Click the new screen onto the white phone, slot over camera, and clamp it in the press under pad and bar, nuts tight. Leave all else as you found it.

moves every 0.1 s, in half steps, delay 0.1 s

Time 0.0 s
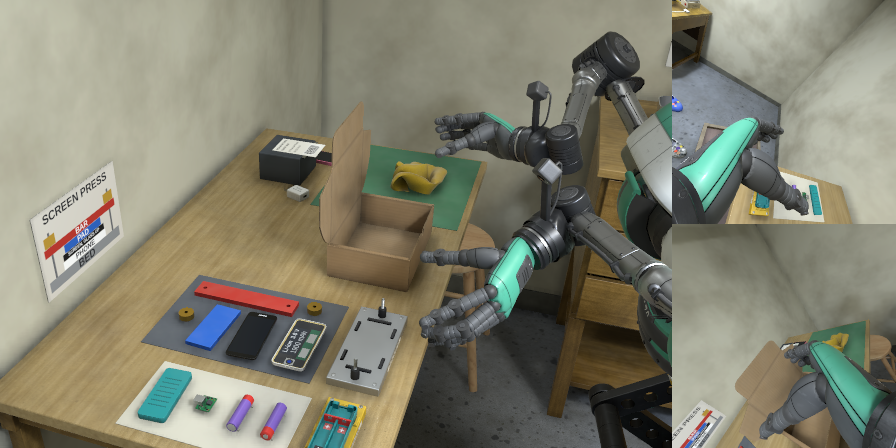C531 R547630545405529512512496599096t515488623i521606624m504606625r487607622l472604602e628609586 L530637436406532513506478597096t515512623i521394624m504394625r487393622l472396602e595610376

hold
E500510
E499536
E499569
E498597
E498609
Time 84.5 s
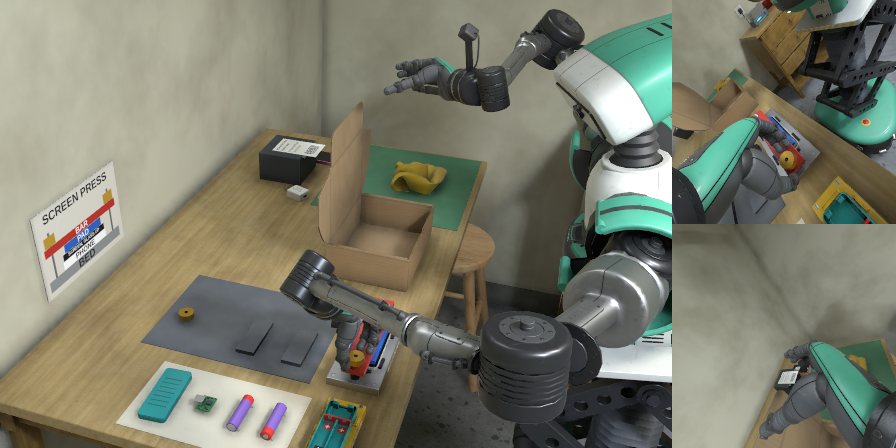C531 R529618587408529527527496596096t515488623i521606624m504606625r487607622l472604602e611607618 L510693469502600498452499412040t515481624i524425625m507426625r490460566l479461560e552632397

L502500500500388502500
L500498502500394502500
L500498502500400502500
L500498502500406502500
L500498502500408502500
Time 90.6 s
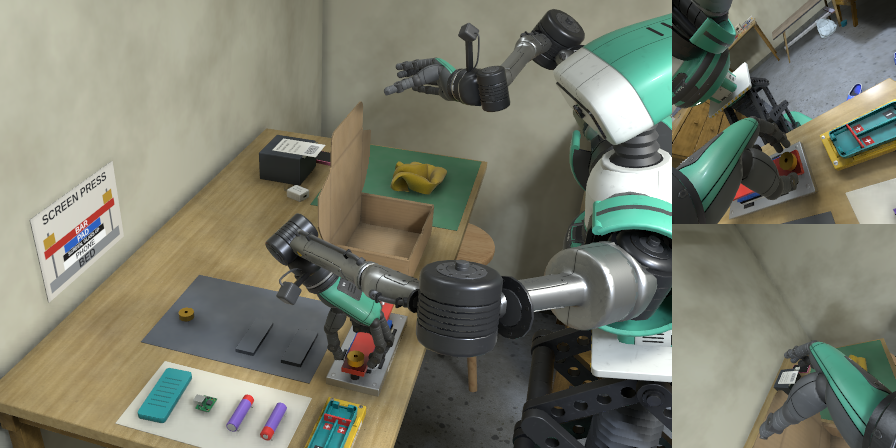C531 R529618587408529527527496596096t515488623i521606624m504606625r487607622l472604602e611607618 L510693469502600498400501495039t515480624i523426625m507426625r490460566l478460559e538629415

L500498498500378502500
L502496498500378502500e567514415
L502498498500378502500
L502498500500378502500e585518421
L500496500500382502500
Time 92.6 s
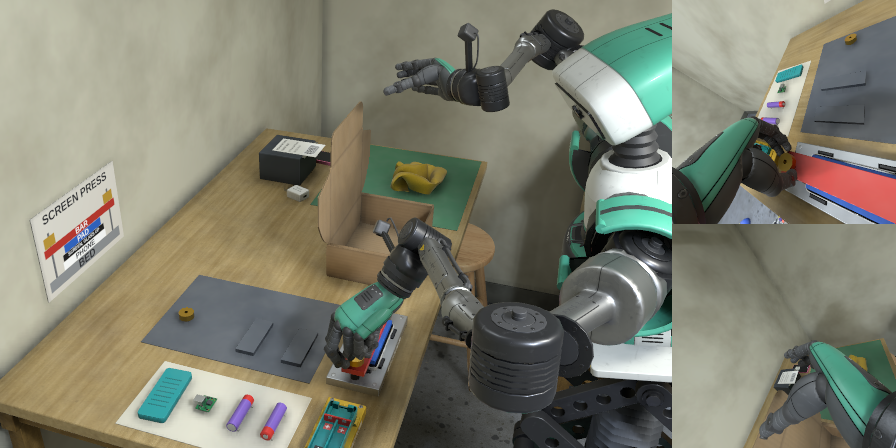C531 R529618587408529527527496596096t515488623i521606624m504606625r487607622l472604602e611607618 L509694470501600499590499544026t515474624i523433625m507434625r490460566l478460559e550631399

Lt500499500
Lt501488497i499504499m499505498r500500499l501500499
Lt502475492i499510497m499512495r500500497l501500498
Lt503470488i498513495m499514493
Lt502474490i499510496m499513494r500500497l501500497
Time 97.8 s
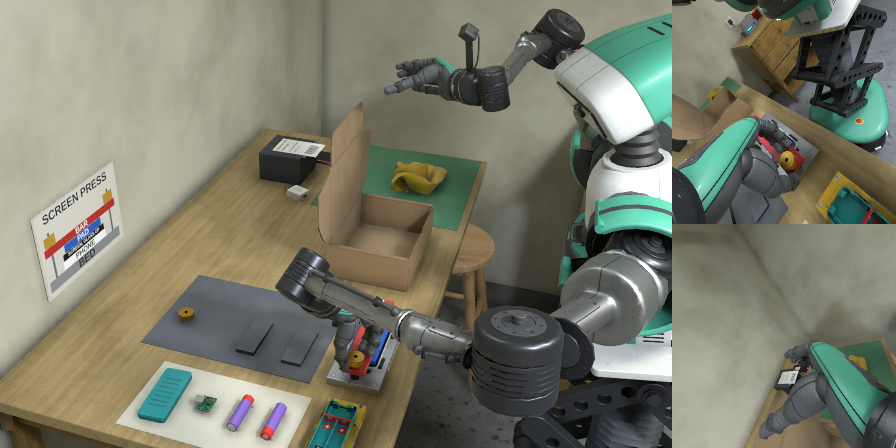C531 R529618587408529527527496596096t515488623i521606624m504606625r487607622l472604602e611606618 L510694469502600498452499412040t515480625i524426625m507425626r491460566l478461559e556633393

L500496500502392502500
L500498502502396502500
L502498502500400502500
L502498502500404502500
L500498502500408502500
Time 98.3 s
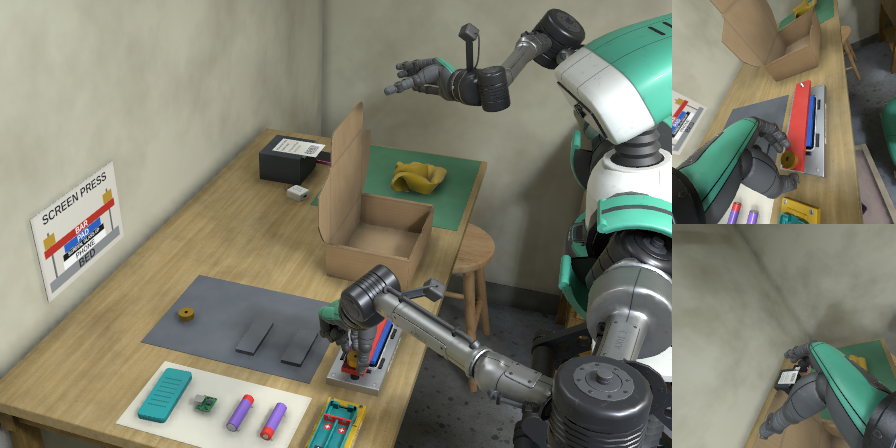C531 R529618587408529527527496596096t515488623i521606624m504606625r487607622l472604602e611606618 L510694469502600498545497411040t515480625i524426625m507425626r491460566l478461559e572639384

L500498502500408502500
L500500502498408502500
L500502502498402502500
L498504502498396500500t500498500m500501500e424474539
L498504502498390500500t500495500i500505500m500505500
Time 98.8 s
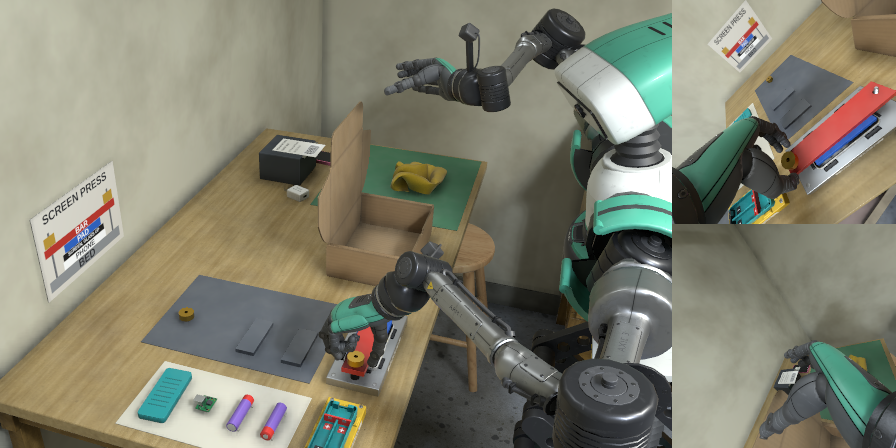C531 R529618587408529527527496596096t515488623i521606624m504606625r487607622l472604602e611606618 L510694470502600499595498468040t515480625i524426625m507425626r491460566l478461559e569638385

L498504502498388502500m500506500e397456578
L498504502498418502500t500494500i500510500m500506500
L498500500496462500500t500495500i500505500m500506500
Lt500495500i500505500m500505500
L502500496498498500500t500494499i500501500m500503499
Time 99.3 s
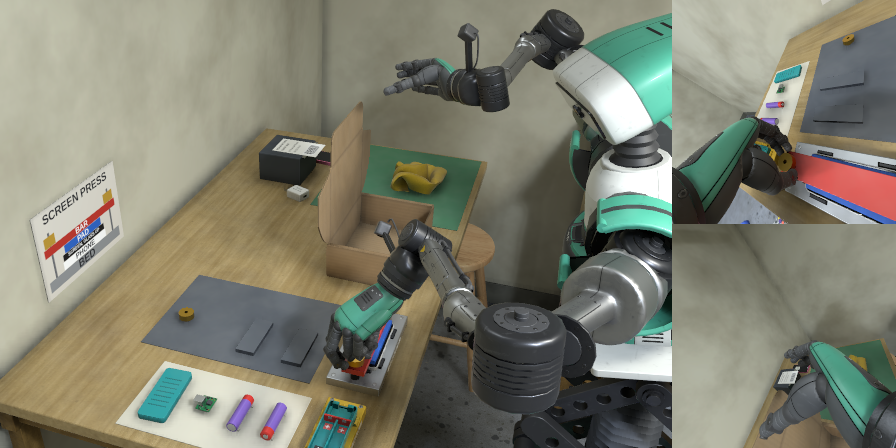C531 R529619587408529527527496596096t515488623i521606624m504606625r487607622l472604602e611607618 L509694470502600499590499544025t515474625i524435625m507434626r491460566l478461559e549630399

Lt501486495i499505498m499506497r499500498l501500498
L500500500t501483495i499506498m499507497r500500497
Lt500485495i499505498m500506497l501499497
Lt500483494i499506498m500508497r500500497
L500498498500518500500t501481494i499507498r500500497l501500498
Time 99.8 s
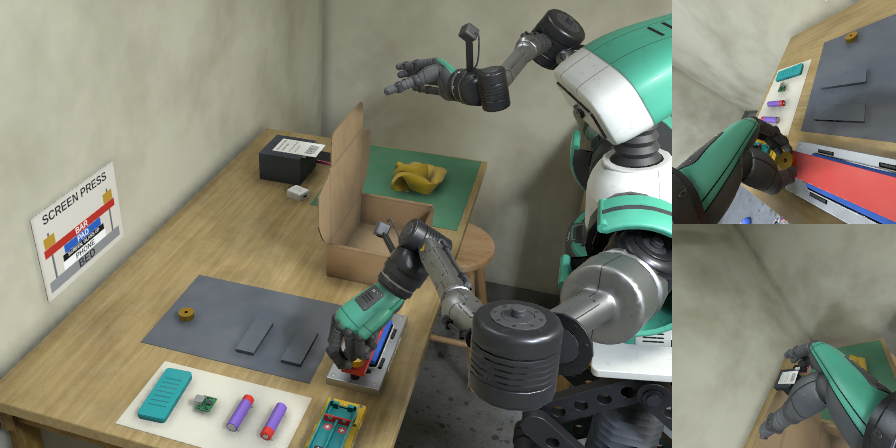C531 R529618587408529527527496596096t515488623i521606624m504606625r487607622l472604602e611607618 L510695470502600499590499544020t516471624i523437624m506435625r490460563l479460557e549630400

L500498498500544500500t501479493i499508498m500510496l500500498
L500498498502574498500t501479493r500500497l500500498
L500498498502600498500t500479493l500500498
L500498496502608500500t499480494i499507498m499509497r500499497l500499498
L500498496502604500500t498482494m499508497l500499498
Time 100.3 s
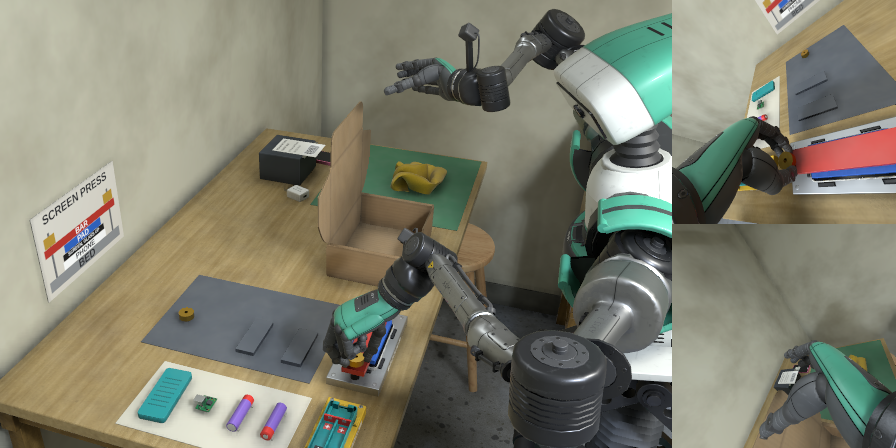C531 R529618587408529527527496596096t515488623i521606624m504606625r487607622l472604602e611607618 L510695470503600498599497485019t517470624i524437625m507436624r490460559l479460554e566637387

L500498498502598500500t498484495i499506498l500499498
L500498496502594500500t497486495i499506498m500507497r499499499
L498498496504590500500t497487496i499505499m500507498r499499499l500499499
L498498496504592500500t496489497m500507498
L498498498502596500500r500499499
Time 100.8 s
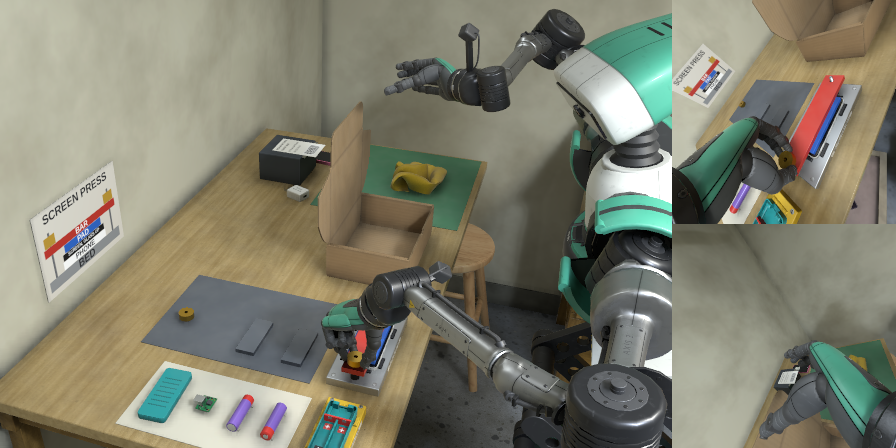C531 R529618587408529527527496596096t515488623i521606624m504606625r487607622l472604602e611607618 L510695470502600498559497419019t517470624i524437625m506435625r490459557l478459552e572639384

L498500498502600500500i499506498r500498499e445478526
L498500498502608498500t497490497i499505498
L498500498502614498500t497491497i499504499m500506498
L498500498502618498500e413478567
L498500498502618498500
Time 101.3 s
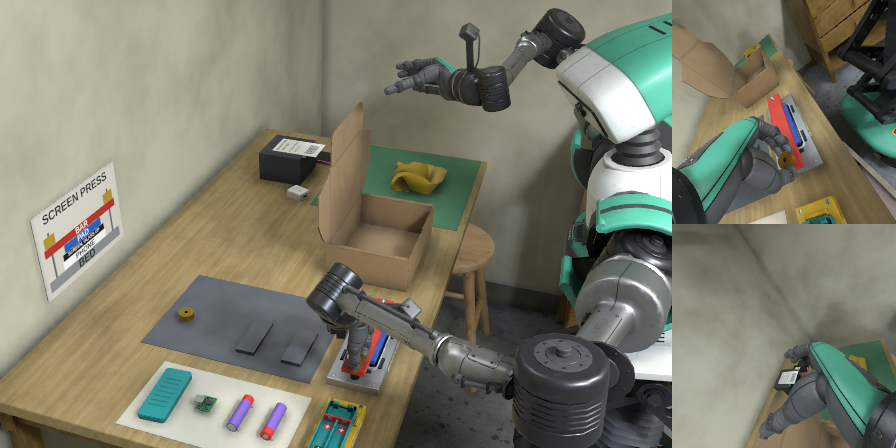C531 R529618587408529527527496596096t515488623i521606624m504606625r487607622l472604602e611606618 L510695469501600498459499409020t516470624i523437625m506435625r490457556l478458551e553633396

L498498500502618498500t498490497e425484579
L498500500502618498500t498489497i499505498m500508497
L498500502500620498500e443488582
L500500502500620500500t498488497i500506498m500509497
L500500502500618500500t498486496e468486561
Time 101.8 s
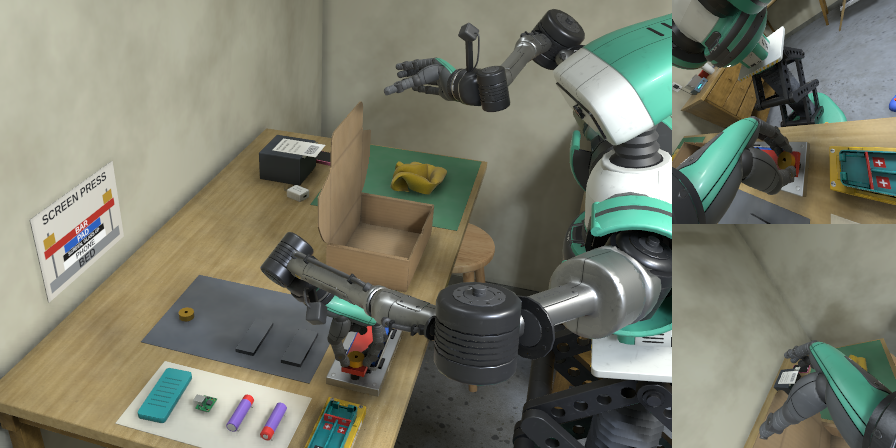C531 R529618587408529527527496596096t515488623i521606624m504606625r487607622l472604602e611607618 L510695469502600499401501483019t515470624i523437625m506435625r490457556l478458551e539631412

L500500502500608498500t499489497i500504499m500506498
L500498502500566498500t500497499i499500500m500501499
L500498502500524498500t500501500i499498500m500499500
Li499498500m500498500
Lt498502500i500498500m500498500
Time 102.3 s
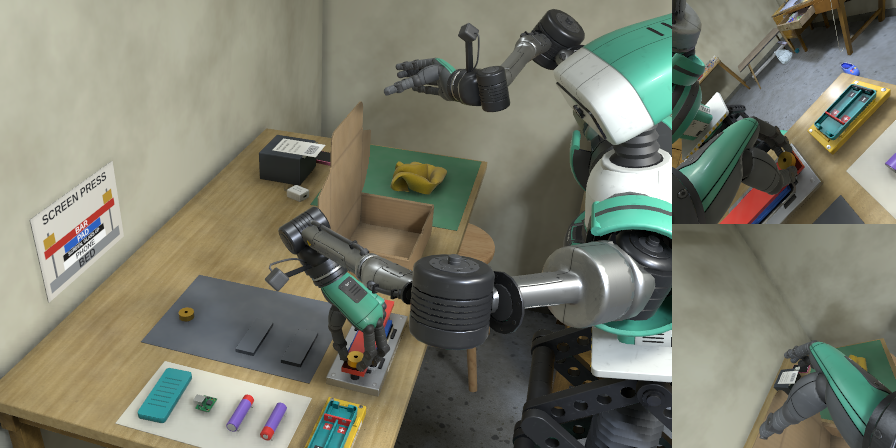C531 R529618587408529527527496596096t515488623i521606624m504606625r487607622l472604602e611607618 L509695469502600499415502552021t517471624i523436625m506434625r490457556l478458551e535629422

Lt499503500i500498500m500497500
L502500500t499507500i500493500m500494500r500501502l500501501
Lr500502503l500502503
Lr500502507l501502506
Li500497500r500500505l500501504
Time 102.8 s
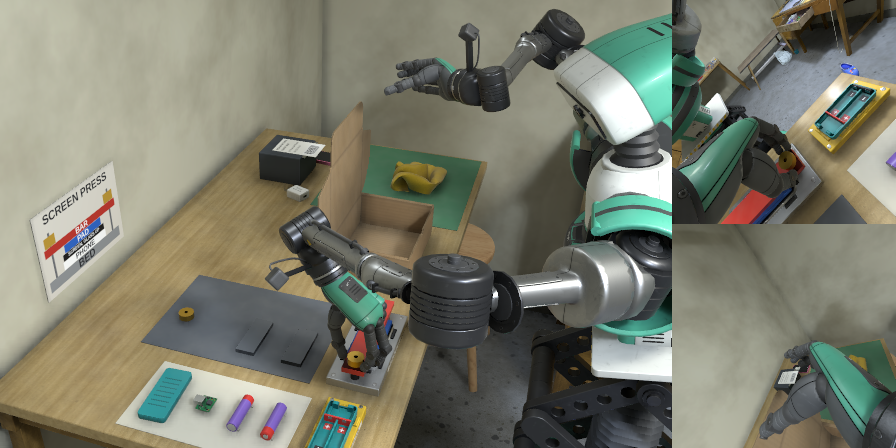C531 R529618587408529527527496596096t515488623i521606624m504606625r487607622l472604602e611607618 L510695469502600499415502552035t515478624i523429625m506428625r490458558l478459553e535629422

Lt500501500r500501503l500500502
L500498500r500500502l500500502
L500496500r500500502
Lr500500502
Lr500500502l501500501
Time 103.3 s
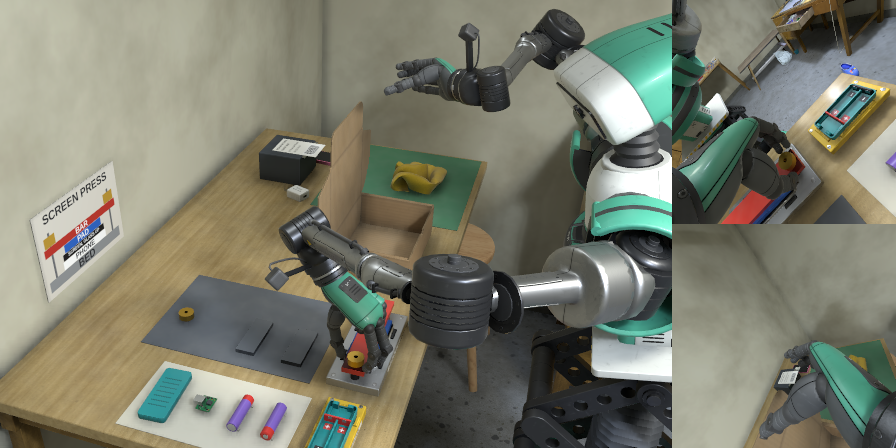C531 R529618587408529527527496596096t515488623i521606624m504606625r487607622l472604602e611607618 L509694469502600499415502552037t515479624i523427625m506427625r490459563l478460558e535629422

Ll501500501
Lr500501501
L500500500500490500500r500501501l500501501
L498498500498452502500e504498490
L498498500498414502500
L498498500500396502500
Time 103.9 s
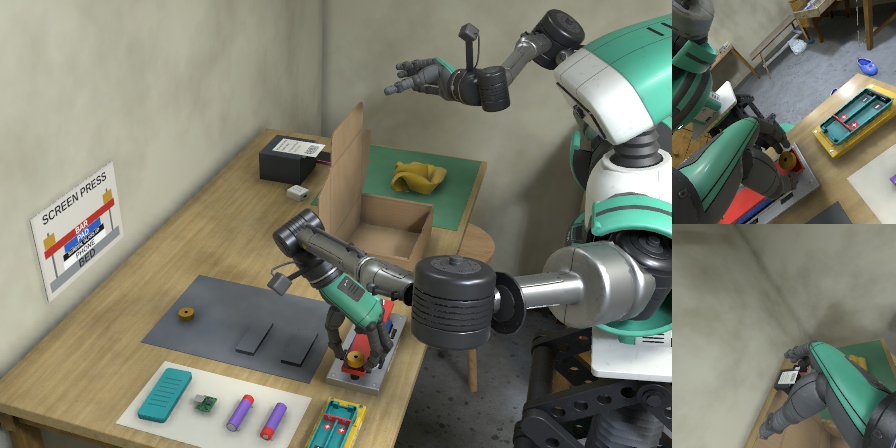C531 R529619587408529527527496596096t515488623i521606624m504606625r487607622l472604602e611607618 L509694469501600498402502522037t515479624i523427625m506427625r490460566l478461559e536629419

L500498498500392500500e532510441
L502500498500392500500
L502502498500392502500e553504428
L502504500500392502500
L502504500500402502500
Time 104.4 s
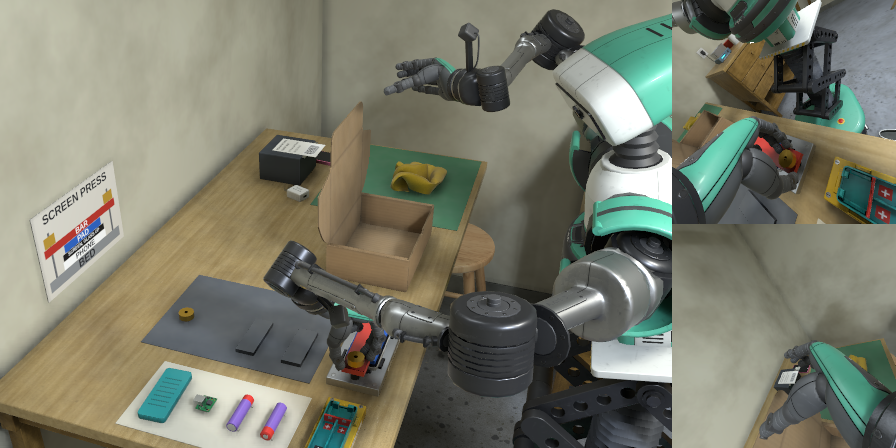C531 R529618587408529527527496596096t515488623i521606624m504606625r487607622l472604602e611606618 L509695469502600498429500430037t515479624i523427625m506427625r490460566l478461559e547631401

L502502500502440500500
L500500500502478500500m501499500
L500500502
hold
Lt500497500i501502500m500503500
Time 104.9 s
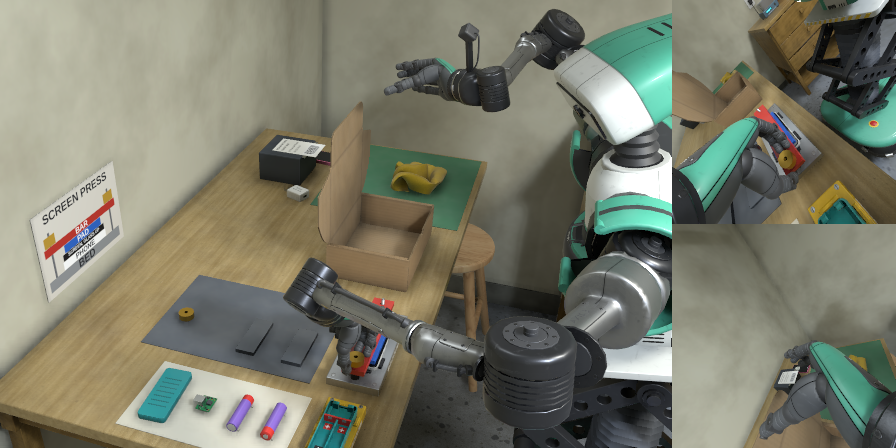C531 R529619587408529527527496596096t515488623i521606624m504606625r487607622l472604602e611607618 L510695470502600499450500413037t515479624i523427625m507427625r490460566l478461559e553633396

L500502500502502502500i501503500m500504500
L500504502502502504500t500494500i500506500m500507500
Lt500490500i500510500m500511500
Lt500490500i500510500m500511500
Lt500501500i500510500m500507500
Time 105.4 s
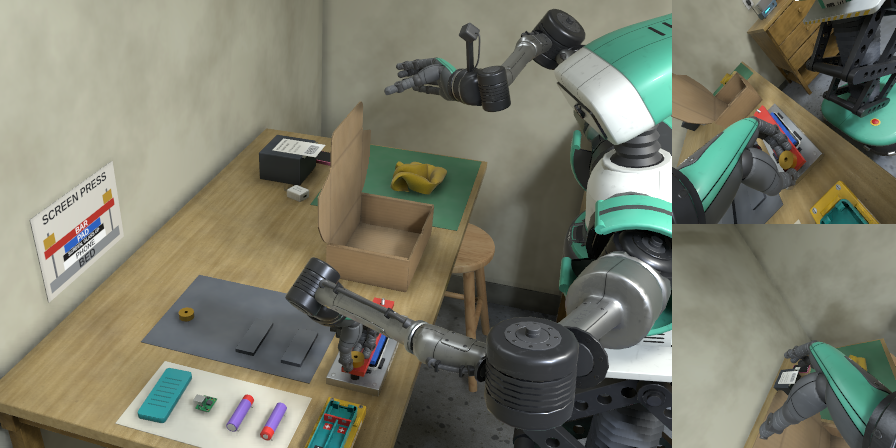C531 R529618587408529527527496596096t515488623i521606624m504606625r487607622l472604602e611607618 L510695470500600500449500414022t515473625i524435625m507437625r490460566l478461559e553633396

L500504498500500500500t500492498i499501500m499503499
L500504498t502476491i498507497m499509495r500500498l501499498
Lt504461483i497513494m499515491r500500497
Lt505461482i497516494m499517491l501499497
L500502500500506500500t504462482i497518493m499519491r500500497
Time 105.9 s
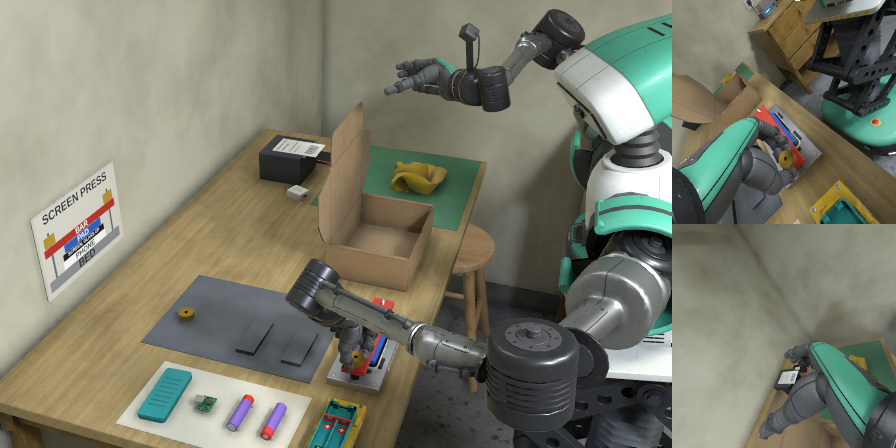C531 R529618587408529527527496596096t515488623i521606624m504606625r487607622l472604602e611607618 L510696470501600500450501414019t516470624i524436625m506437625r490460563l479460557e553633396

L500502500500530500500r500500497l500500498
L500502500500556502500l500500498e463488537
L500502502498568502500r500500497l500500498
L500502500498562500500
L500502498500538500500t498463482m499517492r500499497l500499498
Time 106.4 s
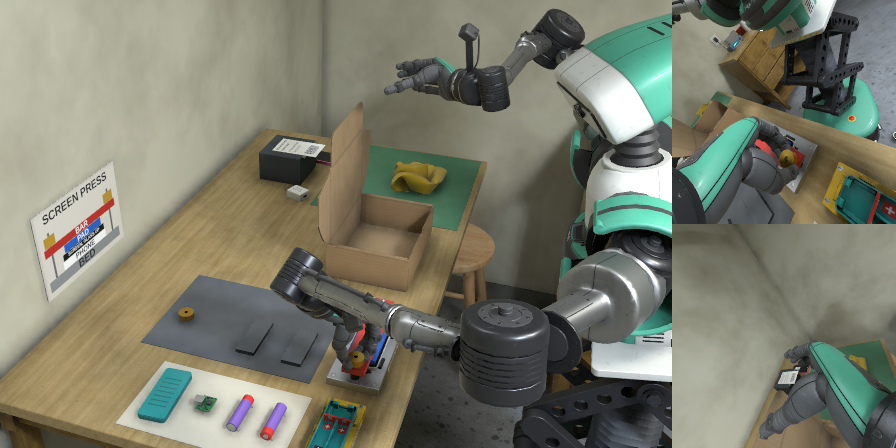C531 R529618587408529527527496596096t515488623i521606624m504606625r487607622l472604602e611606618 L509695470500600500418501443018t520470624i522435625m506440624r490460560l479460554e545632404

hold
hold
L502502496498502500500t500464483m500514492r500499498l500499498
hold
hold
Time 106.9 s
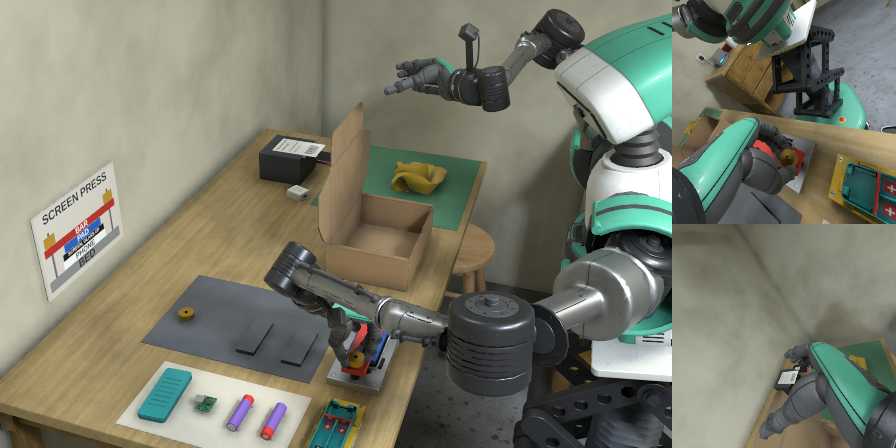C531 R529618587408529527527496596096t515488623i521606624m504606625r487607622l472604602e611606618 L509695471501600500414501449017t517469623i522435625m507440624r490459557l478458552e544632406

L502502494500534502500t500464483i499520493m498514493r499499499
L502504494500562502500e472490539
L500504494498548500500
hold
hold
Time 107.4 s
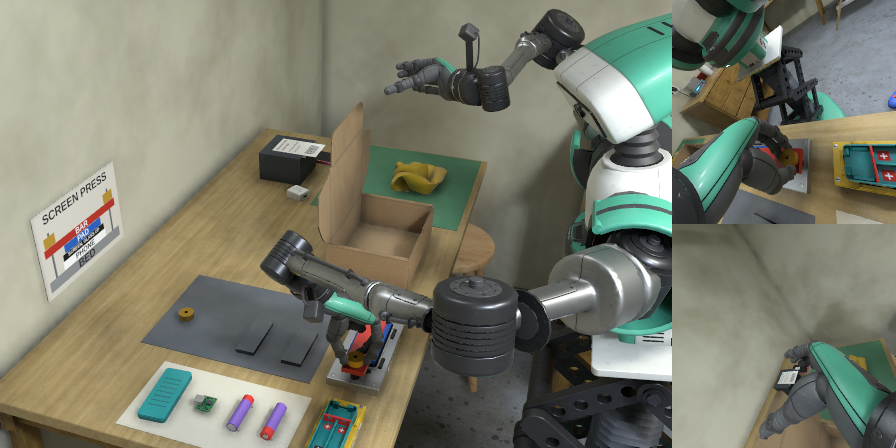C531 R529619587408529527527496596096t515488623i521606624m504606625r487607622l472604602e611606618 L509695471501600500403501475016t516469623i524435625m505441624r490458556l478458551e540630411

L500504492500536502500
L498504494500564502500
L498504494498548500500t500465484i497521492r500499500
Lt499466484i497520493
L498504492500506502500t498466484i497522492
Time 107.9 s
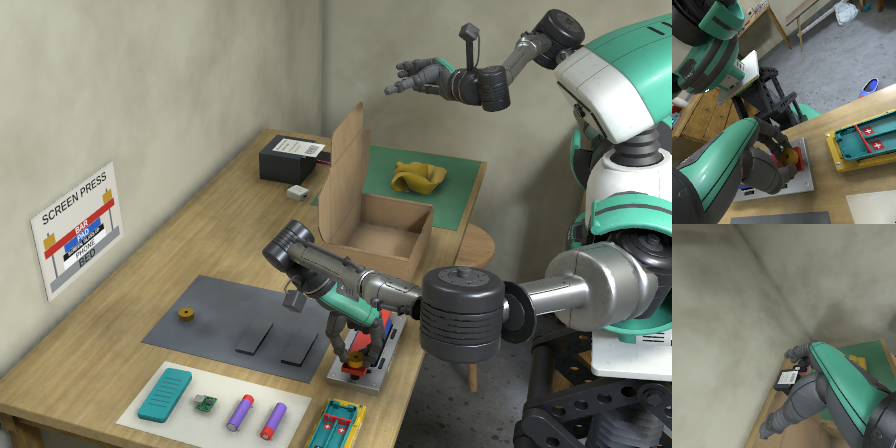C531 R529619587408529527527496596096t515488623i521606624m504606625r487607622l472604602e611606618 L509695471501600500400501504016t517468623i523434625m504442624r490457556l478458551e537630416

hold
hold
L496504494498534502500
L496504494500562502500e487490528
L496504492500550502500t496466484i498522492
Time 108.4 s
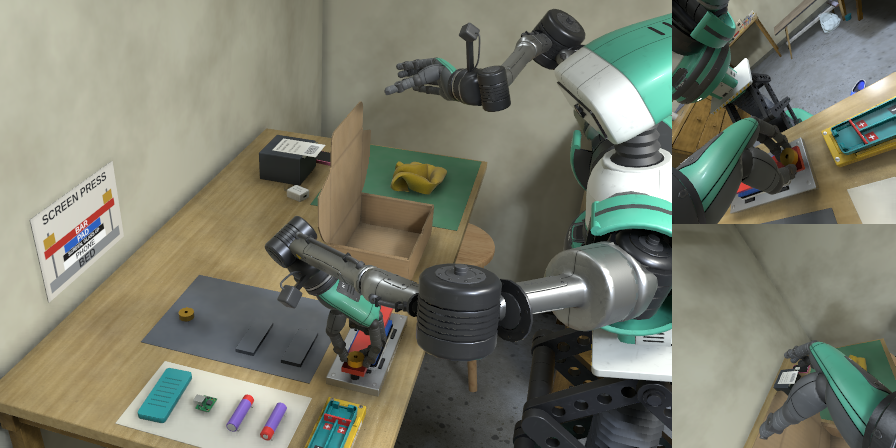C531 R529618587408529527527496596096t515488623i521606624m504606625r487607622l472604602e611607618 L509695471501600501403501526016t518467623i523432626m504442624r490457556l478458551e535630419

Lt495467484i498526490
hold
hold
L496504492498536502500t493467484
L496504494498564502500
